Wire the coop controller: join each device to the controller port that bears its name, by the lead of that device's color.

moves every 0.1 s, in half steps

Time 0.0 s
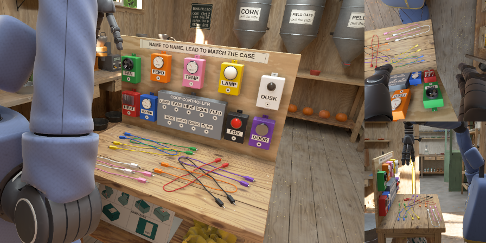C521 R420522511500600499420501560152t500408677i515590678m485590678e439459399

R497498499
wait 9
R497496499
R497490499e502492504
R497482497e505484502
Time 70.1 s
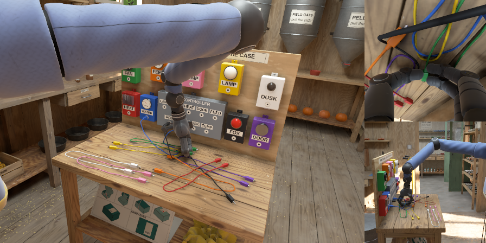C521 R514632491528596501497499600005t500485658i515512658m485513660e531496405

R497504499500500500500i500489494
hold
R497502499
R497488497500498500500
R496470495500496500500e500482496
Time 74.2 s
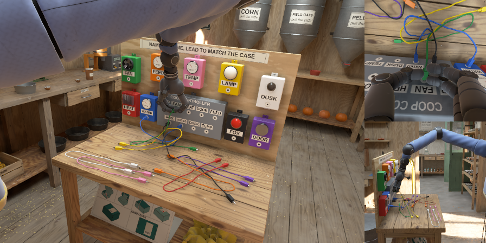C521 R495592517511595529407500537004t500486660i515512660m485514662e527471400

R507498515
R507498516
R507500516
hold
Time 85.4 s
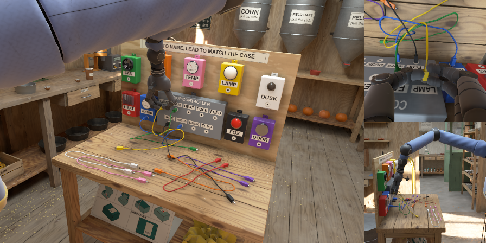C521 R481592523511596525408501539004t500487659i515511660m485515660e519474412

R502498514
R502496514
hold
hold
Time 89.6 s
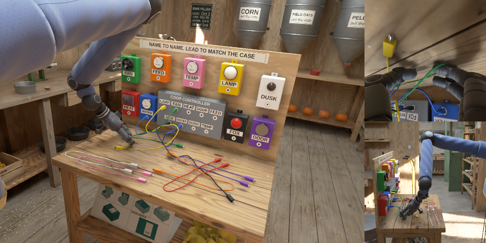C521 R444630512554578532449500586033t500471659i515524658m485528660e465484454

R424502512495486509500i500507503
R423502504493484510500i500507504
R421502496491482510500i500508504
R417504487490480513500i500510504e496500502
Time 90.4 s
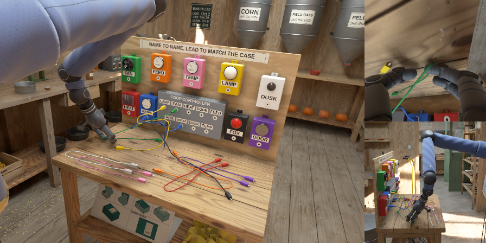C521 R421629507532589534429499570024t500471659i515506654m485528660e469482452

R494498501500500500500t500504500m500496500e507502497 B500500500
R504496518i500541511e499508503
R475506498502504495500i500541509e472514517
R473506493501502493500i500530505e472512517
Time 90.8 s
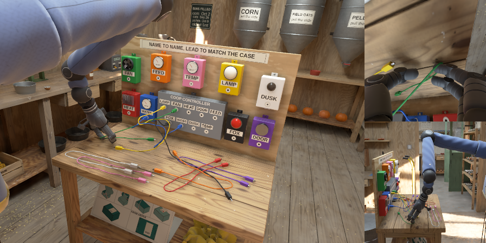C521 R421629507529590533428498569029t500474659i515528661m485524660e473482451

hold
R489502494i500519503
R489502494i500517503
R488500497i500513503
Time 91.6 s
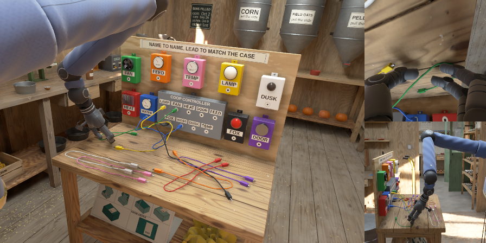C521 R420629506531589533429499570034t500475659i515539664m485524660e471482451

Ri500488498
Ri500489498
Rt500498499i500503500m500499499
Rt500508496i500497496m500490497
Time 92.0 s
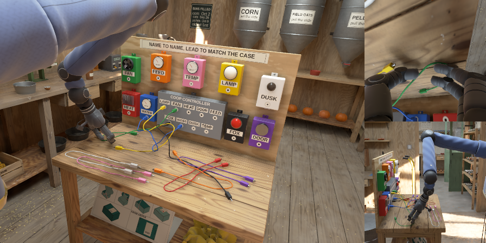C521 R421629506531589533429499570029t500474658i515528662m485524660e471482451

Rt500515492i500492493m500485494
Rm500486495
Rt500508497i500493497m500492497
Rt500501502i500499501m500498501
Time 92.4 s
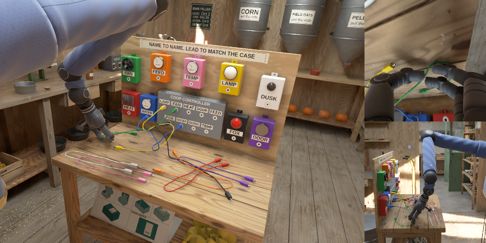C521 R421629506531589533429499570005t500488652i515521656m485509655e471482451

Rt500497504i500501502m500501503
Rt500497504i500502503
Ri500501502m500501503
Rt500499502
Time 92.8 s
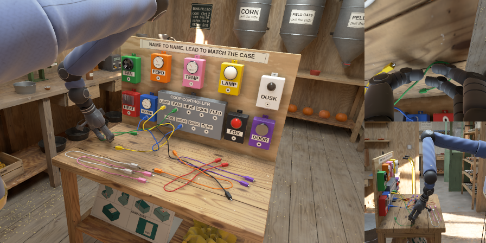C521 R421629506531589533429499570009t500485656i515522659m485510658e471482451

Ri500500501
R495500498501502497500t500499501
R486504498501508493500t500495501i500502501m500506501
R476506495503510492500t500489501i500504501m500513501
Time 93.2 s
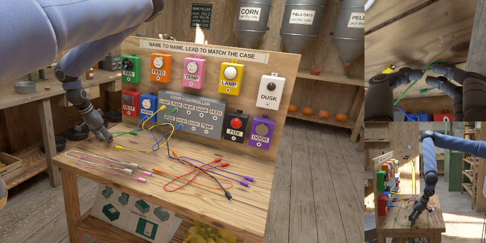C521 R419630506535588533431500573013t500482658i515522659m485513660e468483453

R471508489t500487502i500505501m500516501
R469508479499498498500t500491501i500506501
R468504468498492501500i500507502
R462504460497488503500i500509503e496504502
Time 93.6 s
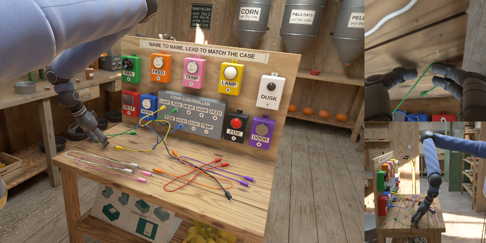C521 R414631501535587534429501571030t500472659i515521657m485527660e463484455

R459504457495488504500i500510504e496502502
R458504460495488504500i500512505e496504502
R461504462496488502500i500513505e495502502
R469504466496490502500i500514505
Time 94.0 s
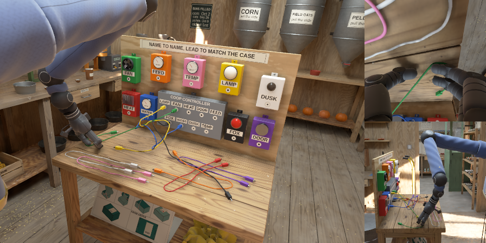C521 R409631494531589534424501565031t500471659i515521658m485527660e462483455

R472504471498492501500i500516506
R475502478498494501500i500517506
Ri500518506
R483504492
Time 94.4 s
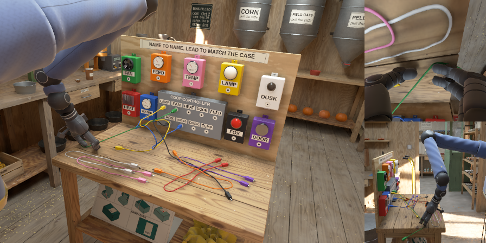C521 R407631491529589535422501562032t500471659i515524659m485527660e462483455

Ri500518505
hold
Ri500518505
Ri500518505
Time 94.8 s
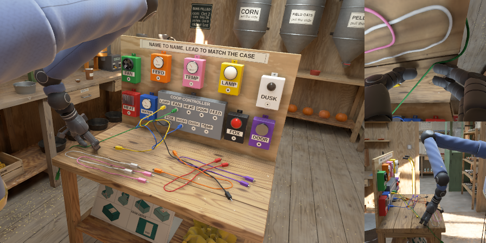C521 R407631490529589535422501562033t500471659i515526659m485527660e463483455

Ri500518505
Ri500515505
Ri500511505
Ri500509505
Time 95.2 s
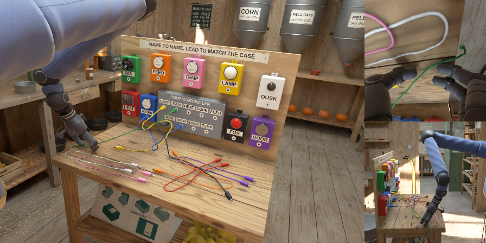C521 R406631490528589535422501562037t500471659i515533660m485527660e462483455

Ri500508506
Ri500507506
Ri500506506
Ri500505505
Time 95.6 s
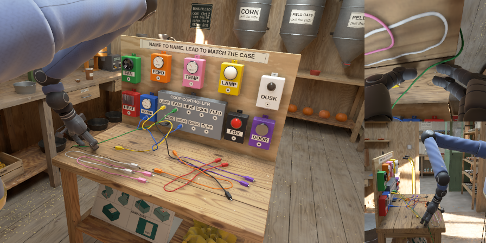C521 R405630490528590535421500562036t500471659i515532661m485527660e463483455

Ri500504505
Ri500503505
Ri500503505
Ri500502504
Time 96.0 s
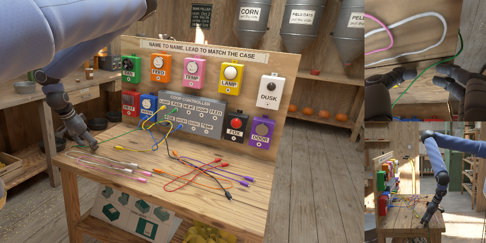C521 R405630490528590535422500562036t500471659i515531661m485527660e463483455

Ri500502504
Ri500501504
hold
Ri500500503
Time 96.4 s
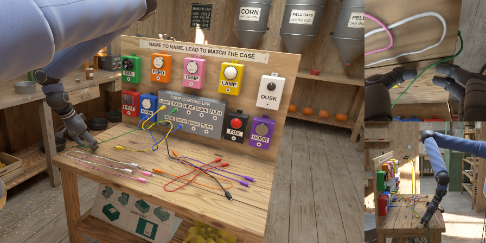C521 R405630490528590535422500562035t500471659i515531661m485527660e463483455

Ri500500503
Ri500499503
Ri500499503
Ri500498502
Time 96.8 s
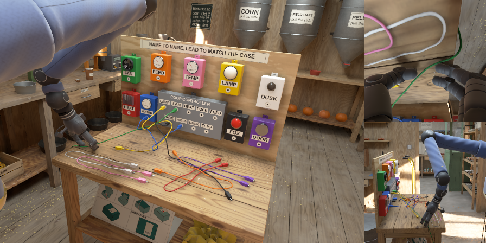C521 R405630490528590535422500562035t500471659i515530661m485527660e463483455

Ri500498502
Ri500497502
hold
Ri500496501
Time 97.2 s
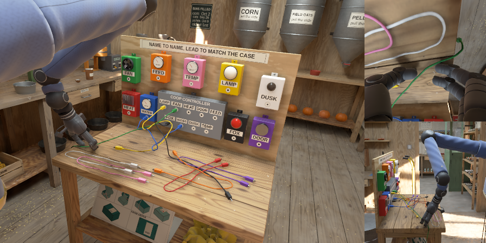C521 R405630490528590535422500562035t500471659i515530661m485527660e463483455

hold
hold
Ri500497501
Ri500497501
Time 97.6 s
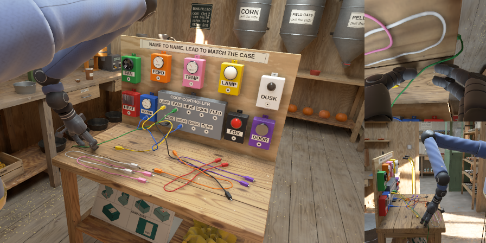C521 R405631490528590535422500562034t500471659i515528660m485527660e463483455

hold
Ri500497501
hold
hold
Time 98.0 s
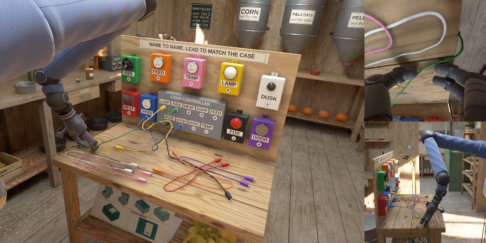C521 R405631490528590535422500562033t500471659i515527660m485527660e462483455

hold
hold
hold
hold
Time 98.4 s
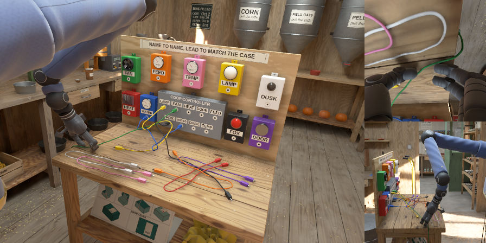C521 R405631490528590535422500562033t500471659i515527660m485527660e462483455

hold
hold
Ri500499502
hold
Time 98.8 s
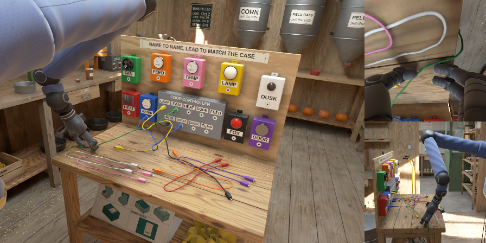C521 R405631490528590535422500562033t500471659i515527660m485527660e462483455

hold
hold
R508500499500506500500t500502500i500497501m500498500
R514494498498512501500t500502499i500498500m500498499
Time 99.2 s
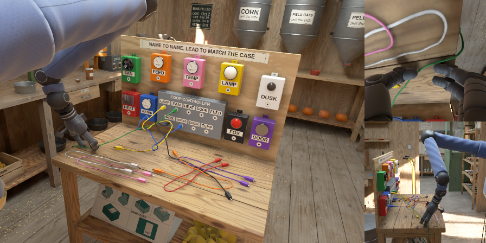C521 R406630490528590534423500564033t500472659i515526660m485527660e463483455

R511490500496516502500t500507497i500495498m500494498
R506490499497522503500t500511495i500492496m500491496
R504492500497526503500t500508497i500494497m500493498
R506494499496530506500i500496499e508506499
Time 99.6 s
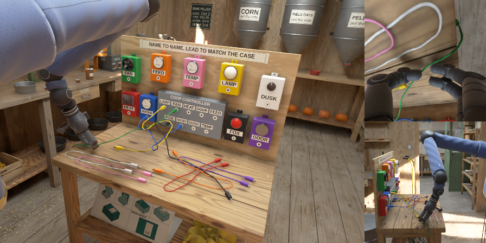C521 R409629490531592526437500577015t500482655i515519657m485519657e465483454

R506498499496532506500t500500501
R508500499496530506500i500499501m500499501
R508502499496530506500t500499501
R508502499496530506500t500499501i500500501m500500501
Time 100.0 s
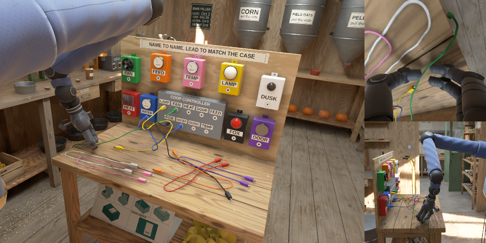C521 R411629490531594516457499590014t500481656i515518658m485518658e468485454

R508500499496528506500t500494503i500505502m500506502
R505498498498524505500e517510494
R502500499499514503500
hold
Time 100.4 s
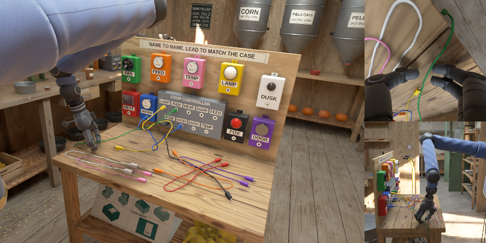C521 R412630489530595510470499596025t500476659i515523660m485523660e471487453

R497498499t500499500
R497498499
hold
hold
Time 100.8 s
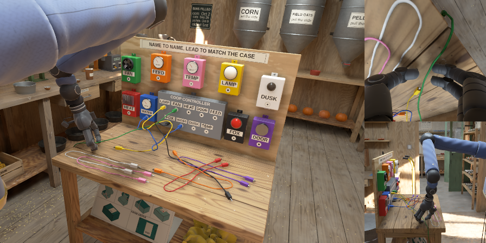C521 R412630489530595510470500595026t500475659i515523660m485523660e471487453

hold
hold
R489498500501508502500t500503500i500498500m500497500
R481496502500516504500t500503499i500498499m500498499
